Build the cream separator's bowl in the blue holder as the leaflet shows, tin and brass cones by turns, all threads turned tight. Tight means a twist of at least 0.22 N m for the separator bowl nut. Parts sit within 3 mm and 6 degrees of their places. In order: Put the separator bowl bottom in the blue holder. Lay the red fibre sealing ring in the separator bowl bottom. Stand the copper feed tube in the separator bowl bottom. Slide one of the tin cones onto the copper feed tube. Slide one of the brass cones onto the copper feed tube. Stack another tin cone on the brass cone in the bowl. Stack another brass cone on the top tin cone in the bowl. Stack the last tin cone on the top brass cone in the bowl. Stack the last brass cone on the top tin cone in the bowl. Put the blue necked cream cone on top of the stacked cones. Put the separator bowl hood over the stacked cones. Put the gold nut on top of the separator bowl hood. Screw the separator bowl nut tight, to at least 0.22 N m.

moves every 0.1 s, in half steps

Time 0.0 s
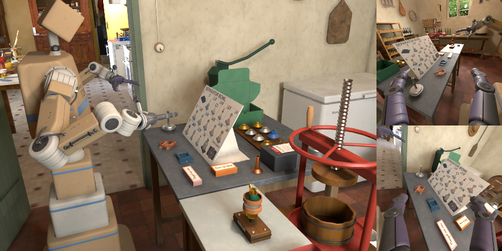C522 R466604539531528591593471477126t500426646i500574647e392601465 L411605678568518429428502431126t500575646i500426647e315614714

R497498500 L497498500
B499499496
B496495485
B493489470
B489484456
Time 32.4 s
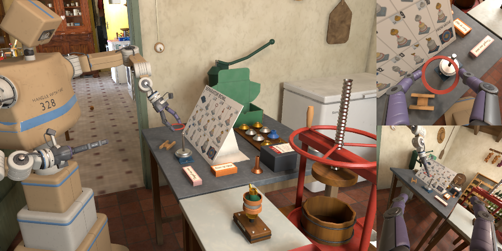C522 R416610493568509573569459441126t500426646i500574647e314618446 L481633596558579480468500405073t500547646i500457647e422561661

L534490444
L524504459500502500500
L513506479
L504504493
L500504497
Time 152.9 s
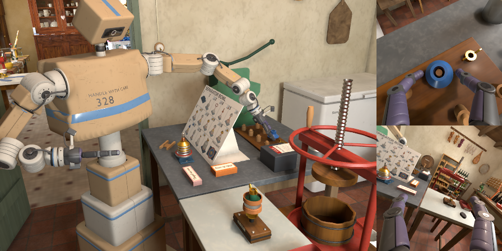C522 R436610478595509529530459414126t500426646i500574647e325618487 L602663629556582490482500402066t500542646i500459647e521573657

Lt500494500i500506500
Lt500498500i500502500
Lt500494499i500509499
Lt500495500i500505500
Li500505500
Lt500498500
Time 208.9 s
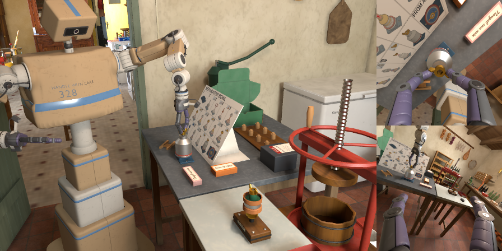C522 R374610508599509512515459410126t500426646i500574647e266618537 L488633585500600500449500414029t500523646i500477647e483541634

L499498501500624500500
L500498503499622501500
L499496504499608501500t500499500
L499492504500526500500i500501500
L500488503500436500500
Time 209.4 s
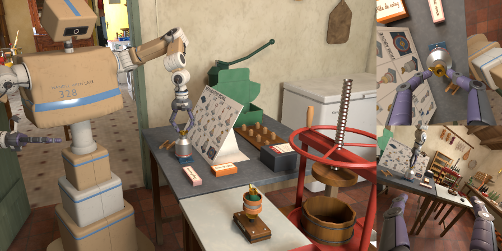C522 R374610508599509512515459410126t500426646i500574647e266618537 L488633585500600500402500481028t500523646i500478647e483540634

L500484503500388500500
L500482503500376500500
L499482501500378500500e500500500
L499484501500376500500
L499490501500378500500
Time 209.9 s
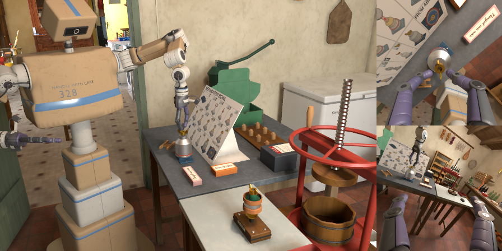C522 R374610508599509512515459410126t500426646i500574647e266618537 L488629585500600500469500405027t500522646i500478647e484541636

L500496503500378500500e500502497
L499498504501376499500
L497496503501378499500e500504494
L499498501500376500500e499500496
L500498503500378500500
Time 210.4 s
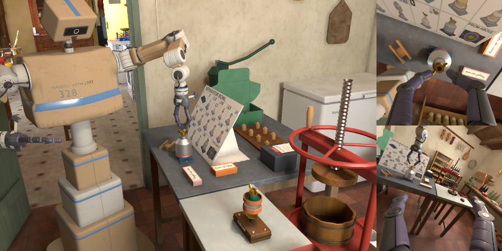C522 R374610508599509512515459410126t500426646i500574647e266618537 L488629585500600500572500431027t500522646i500478647e484542636

L500498503500378500500e500502497
L499502501499376499500e500502497
L499508501499376499500
L497514503500384500500e501510493
L500510503500426500500e499500493
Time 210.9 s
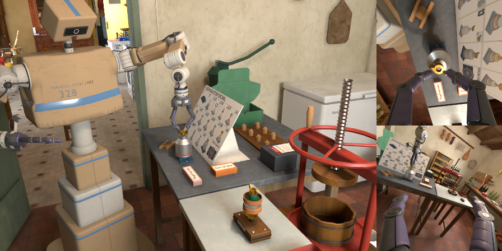C522 R374610508599509512515459410126t500426646i500574647e266618537 L488631585500600500595500531027t500522646i500478647e485543636

L500502503500470500500e497496494
hold
hold
L499506501500550500500
L499512501500598500500
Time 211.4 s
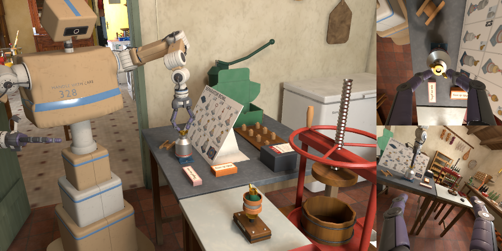C522 R374610508599509512515459410126t500426646i500574647e266617537 L488632585500600500595500532027t500522646i500478647e484543635

L499510501500622500500
L500502503499624501500
L499498504500624500500
L499498504500622500500e497496497
L500498503500624500500e500504497
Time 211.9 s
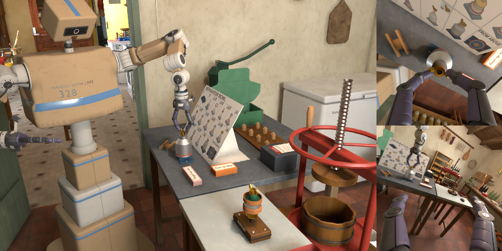C522 R374610508599509512515459410126t500426646i500574647e266618537 L488633585500600500571500430028t500522646i500478647e483541634

L500498503500622500500
L500498503500626500500e501502499
L500498503500622500500t500500501
L500498503500622500500e501506499
L500498503500624500500i500500499
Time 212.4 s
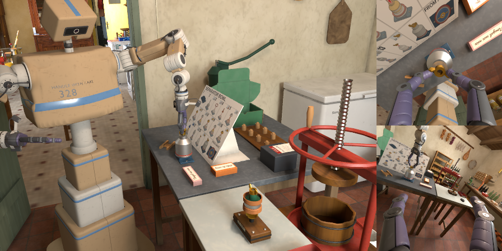C522 R374610508599509512515459410126t500426646i500574647e266617537 L488633585500600500469500405028t500523647i500478647e483541635

L500498503500626500500e501504499
L499498501500626500500
L499498501500624500500t500499499
L500496503500608500500
L499492504500526500500i500500501
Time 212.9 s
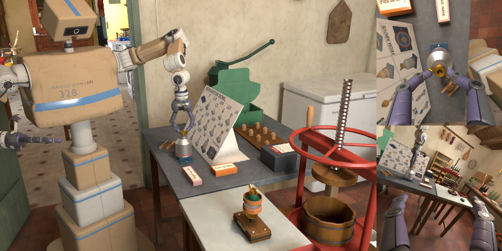C522 R374610508599509512515459410126t500426646i500574647e266617538 L488633585501600500402501482029t500523646i500478646e483540634

L499490504499436501500
L500484503499386501500
L500482503500376500500
L499482501500378500500e499500499
L499486501500378500500
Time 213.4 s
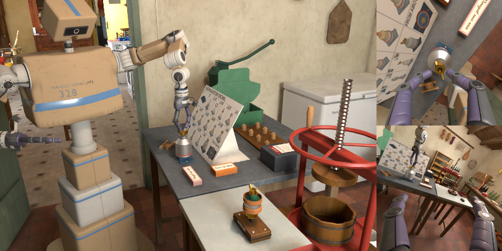C522 R374610508599509512515459410126t500426646i500574647e266618537 L488630585500600500448500415028t500522646i500478647e484541636

L499488501500374500500
L500494503500376500500e500502494
L500498503500376500500
L499498501500376500500e500502497
L497498503500378500500e499500496
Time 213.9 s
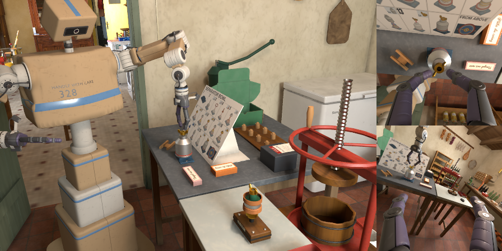C522 R374610508599509512515459410126t500426646i500574647e266618537 L488629585500600500555500416028t500522646i500478647e484543636

L499496501500378500500
L500498503500376500500e497496494
L500502503500378500500
L499508501500374500500e501508496
L497516503500392500500e501508496
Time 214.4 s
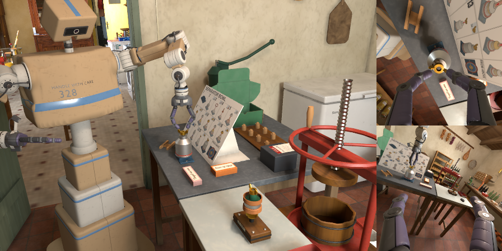C522 R374610508599509512515459410126t500426646i500574647e266618537 L488630585500600500599500512028t500522646i500478647e484543636

L500518503500476500500e497500492
L500514503500568500500e499502493
L500508503500614500500e497496494
L499502504500622500500
L499498504500622500500
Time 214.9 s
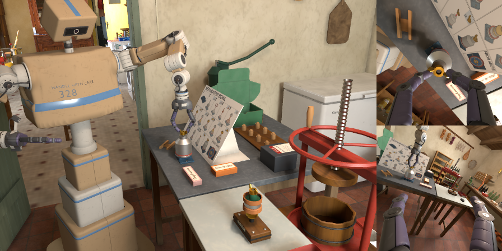C522 R374610508599509512515459410126t500426646i500574647e266617537 L488633585500600500595500468028t500522646i500477647e484542635

L499498504500624500500e499500496
L500498503500624500500i500501499
L500498503500624500500e501504499
L500498503500624500500
L500498503499624501500e501504499
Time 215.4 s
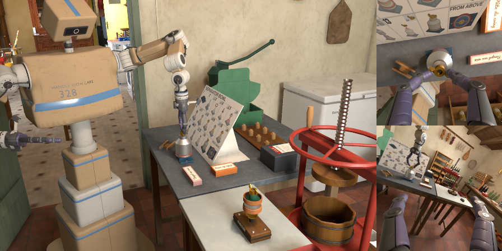C522 R374610508599509512515459410126t500426646i500574647e266617537 L488634585500600500513500401028t500523646i500478646e484542634

L500498503499624501500
L499498501500624500500e500502497
L499498501500626500500
L499498501500622500500e499500496
L500498503500622500500i500501500e501504501
